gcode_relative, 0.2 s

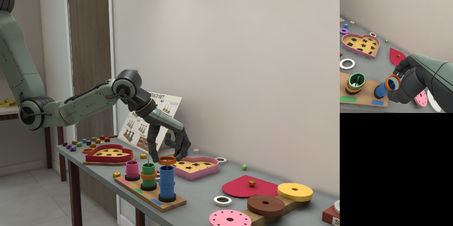R 337 -521 957, 0 1 -100, 84 -54 0, 51, tips 20 21 149, 31 91 150, 8 91 150, -13 51 67. Base. Camera -401 -1114 1262, 77 61 -17, 62 -79 -1

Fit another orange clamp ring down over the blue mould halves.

G91 G1 X-0.6 Y-0.2 Z-8.4 A0.0 B0.0 C0.0 S36.3
